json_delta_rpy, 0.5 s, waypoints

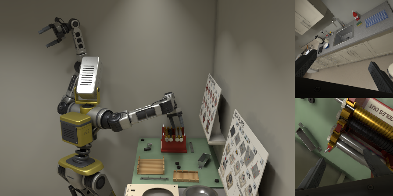R 483 -388 1026, -6 -38 -92, 24 89 -38, 80. L -21 277 1624, -78 47 -42, 59 31 -75, 110. Base. Camera -1197 -1330 1806, 78 55 -29, 58 -82 -1

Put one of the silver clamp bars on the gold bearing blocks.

{"right": {"position": {"x": 47.8, "y": -60.2, "z": -53.1}, "rotation": {"roll": 16.4, "pitch": -6.8, "yaw": -33.5}, "grip": 0.89}, "left": {"position": {"x": -0.1, "y": 0.0, "z": 0.0}}}
